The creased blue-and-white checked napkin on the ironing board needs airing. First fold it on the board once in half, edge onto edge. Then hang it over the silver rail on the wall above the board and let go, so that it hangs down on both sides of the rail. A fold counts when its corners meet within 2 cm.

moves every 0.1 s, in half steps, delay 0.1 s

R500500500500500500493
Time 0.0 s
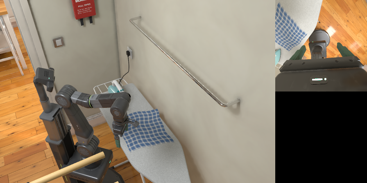C542 R474785477501600500469500405110e396746522

R496512526500490500500
R492530566500474500486
R488542594500464500500
R488544600500460500493
R488546600500460500500
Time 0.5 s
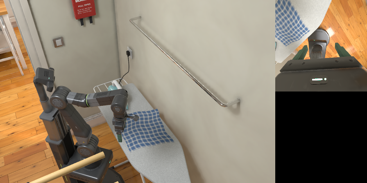C542 R472792491500600500488500401090e387747521

R488546600502460501493
R488546600502460501500
R490546601502460501493
R490546601503462499500
R490546601502462501493
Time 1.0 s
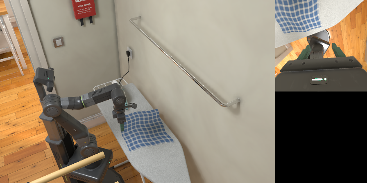C542 R469804518500600499525499403076e378750508

R488546600502460501500
R490546601502460501493
R490546601502460501500
R489546603502460501493
R489546603502460501500
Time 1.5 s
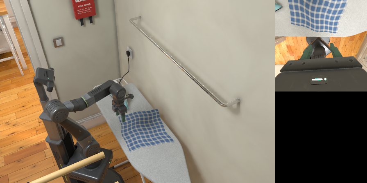C542 R465816544500600499558499418055e386750496

R488548600502460501493
R490548595502462501500
R492550589502462501497
R491554584502466501500
R490562584502476501500
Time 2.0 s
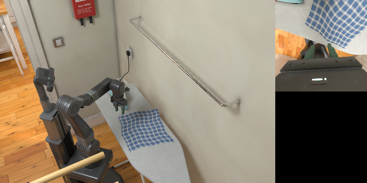C542 R463829569500600499583500444045e402746503

R491570580503488499500
R493580574
R493588570
R494592566
R495568547500500500500
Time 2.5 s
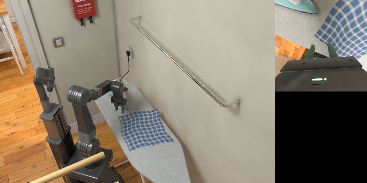C542 R460850589500600500587500450045e413745522

R499532521
hold
hold
hold
hold
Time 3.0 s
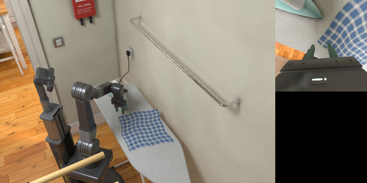C542 R460856594500600500587499450045e416746531

hold
R501498498
hold
hold
R501504498
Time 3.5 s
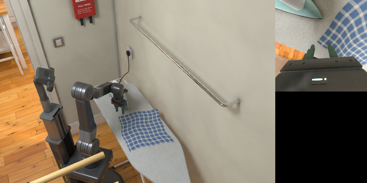C542 R460856594500600500587499450045e416746531

R501526496
R502550494
R502558494
R501550498
R501536498
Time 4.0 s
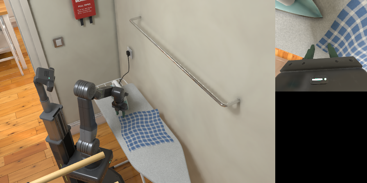C542 R460866593500600500587499450045e419747536

R501522498
R501510498
hold
hold
R507504494501500503490
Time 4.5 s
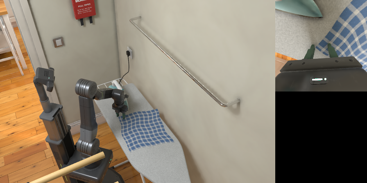C542 R460870594501600500587499450045e420748540

R512504490501500503490
R516504487500500500490
R515504489
R512504490499500502490
R512504490499500502490
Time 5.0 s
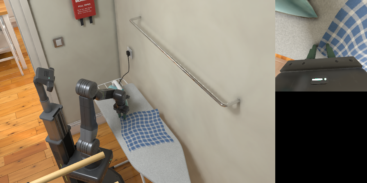C542 R463870592501600500587499451026e421748539

R509504493500500500490
R507504494500500500490
R502504494499500502493
R501504496499500502494
hold
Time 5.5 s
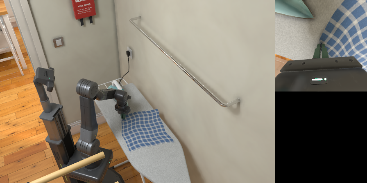C542 R465870591500600500587500451005e422748539

hold
hold
hold
hold
R505472482500516500500
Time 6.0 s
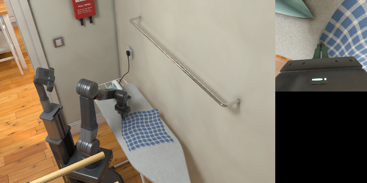C542 R465870591500600500587500451005e422748539

R509442465500532500500
R513428456500538500495
R513430454500538500500
R515436448500538500500
R516440442500538500500
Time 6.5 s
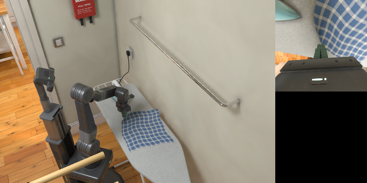C542 R468855581500600500569500428002e416746527

R517448438498538499500
R519454434498536499500
R519464432500536500500
R521472429500538500500
R521482427498538499500
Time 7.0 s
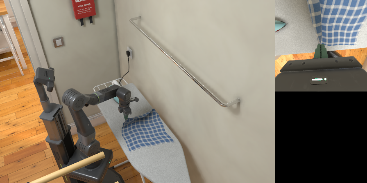C542 R473843564500600501541501409002e408745513

R521490427498538499500
R521502429500536500500
R520510431505536498500
R518518436510534495500
R518522441515532493500
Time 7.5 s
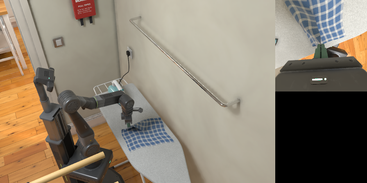C542 R478842546501600503507503400002e401745510

R515526448519530490500
R514528452523528490500
R513532456525526490500
R513536460524526492500
R512540464524526494500
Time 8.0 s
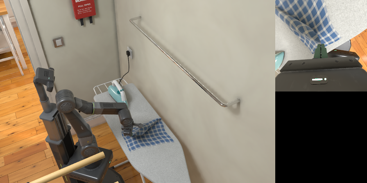C542 R482850532512597522482524404002e396746512

R511542466526526495500
R508544467525524497500
R509542471522524498500
R508542473522522500500
R507540477519520501523
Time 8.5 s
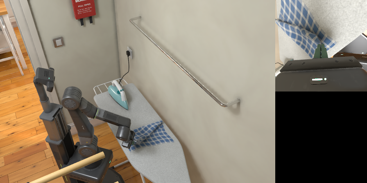C542 R485861524522589539463545419002e404745517

R503526486510512502500
hold
R500500500500500500500
R500500500
hold
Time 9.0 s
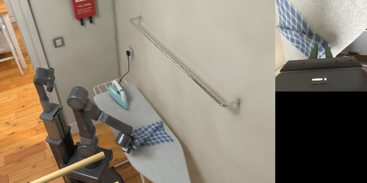C542 R485866521525587543457550425025e412745516

hold
hold
hold
hold
R497500501
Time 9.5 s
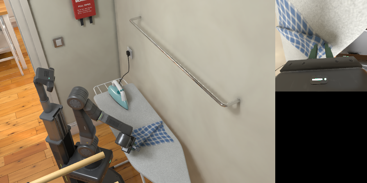C542 R485866521525587543457550425025e413745516

hold
hold
hold
R493476489
R488452481500500500503
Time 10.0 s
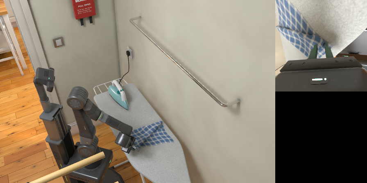C542 R485866521524587543457550425025e412745516

R488444487498496499500
R497448507494488500507
R508458535487478499500
R515468555485470501504
R521474568483468500500
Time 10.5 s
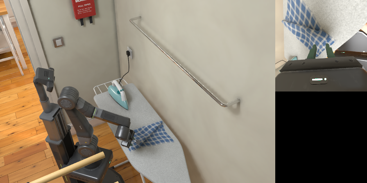C542 R484853524520589540466545417036e399745517

R525476569483468500504
R522476571483466500500
R522476571483466500505
R522480571483468500500
R521488570485468501500
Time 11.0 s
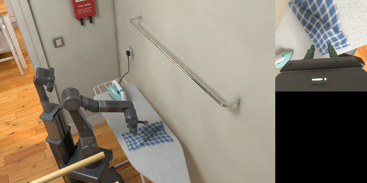C542 R490846543509595529494530405045e404745515

R522494571485468501500
R522500571483468500500
R521508570483466500500
R519514569485466499500
R520518572485468499500
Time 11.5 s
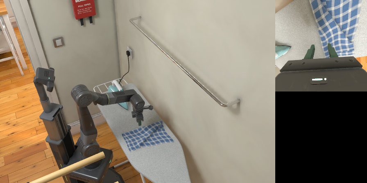C542 R496846562502599515524514404045e417745521

R520520572483468500500
R520520572483468500500
R518520565485470499500
R510512540492480499500
hold
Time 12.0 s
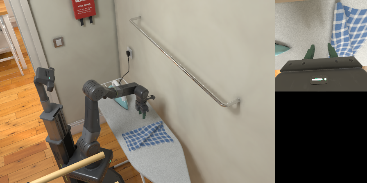C542 R501851580500600500550500413045e431749536

R499498497
hold
hold
hold
R499498497
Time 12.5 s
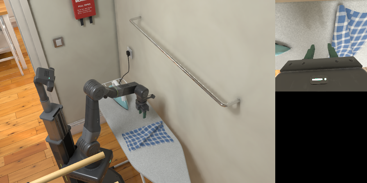C542 R501851581500600500551500414045e432749537

R500498496
hold
hold
hold
R537502482500508500487
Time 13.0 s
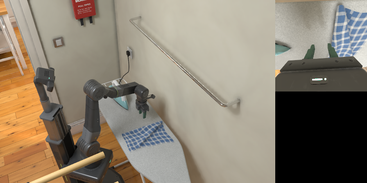C542 R502851580500600500551500414045e432749537

R576504464500516500474
R594506456500520500500
R592506456500520500463
R591508458500520500500
R588512459500518500495
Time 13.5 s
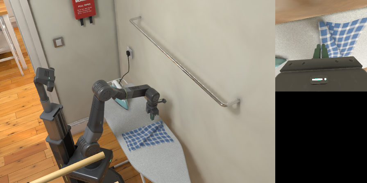C542 R522853571500600500537500407005e444753539

R568530466500514500500
R546550475499510497500
R522560487
R506560496
R498544499
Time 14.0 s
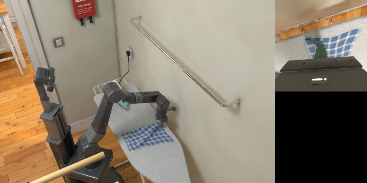C542 R536864565500600500528500404000e458759542

R496528499
R500510496
R502502488
R507502477
R509502469
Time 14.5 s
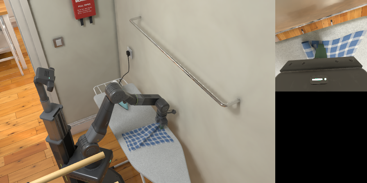C542 R536869564500600500528500404000e461761543

R511502466
R511502466
R510502463
R509502465
R507502477
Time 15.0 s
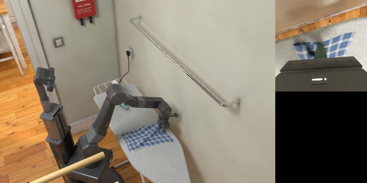C542 R539869555501600500528500404000e463761540

hold
hold
hold
hold
R510502480
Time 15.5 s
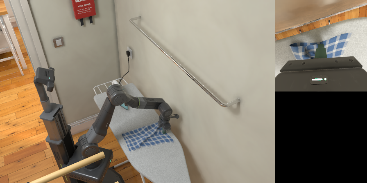C542 R540869554500600500528500404000e463761539

R522502464
R528502455
R527502457
R529502458500500500500
R529502458
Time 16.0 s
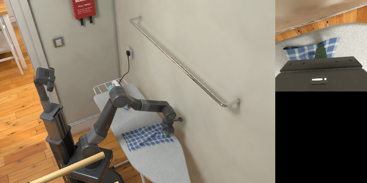C542 R546869545500600500528500404000e467763536

R526502459
R525502462
R521502467
R514502473
R508502484
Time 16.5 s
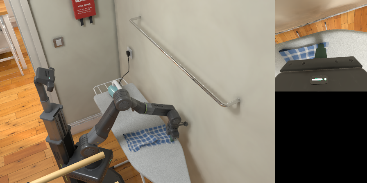C542 R553869536500600500528500404000e472765532

hold
hold
hold
R499468497500490500500
R497434497500480500500
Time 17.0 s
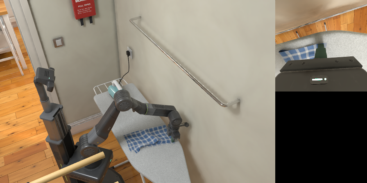C542 R554869535500600500529500404000e473766532

R484418496500476500500
R471426493500474500500
R463448490500468500500
R461472490500464500500
R455486489500462500500
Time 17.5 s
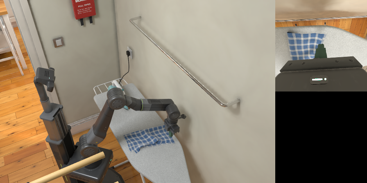C542 R548852533500600500553500415000e464760529

R449490489500462500500
R441492486500462500500
R439496485500462500500
R437498485500462500500
R437498485500462500500
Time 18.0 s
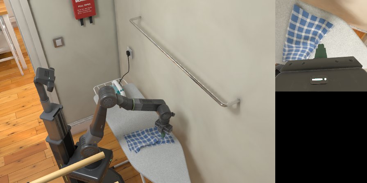C542 R534851530501600500579499439000e452753527

R437496485499462502500
R440496484499462502500
R440498484500462500500
R437498485502462501500
R437498485502462501500
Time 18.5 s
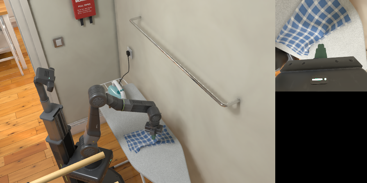C542 R518850526500600500595500470000e438749523

R439498485500462500500
R441498486500462500500
R443500487499462502500
R447504486499462502500
R447512486500464500500
